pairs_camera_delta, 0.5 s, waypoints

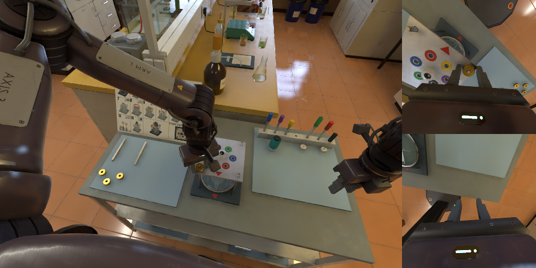R 378 145 498, 0 63 78, 100 -5 4, 34. L -5 111 628, 0 63 78, -93 30 -23, 36. Base. Camera 751, 0 -63 -78

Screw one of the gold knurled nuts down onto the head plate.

R: position x=+0 y=+0 z=+0 | L: position x=+0 y=+0 z=+1 rotation rx=-0.2 ry=-40.2 rz=-50.1
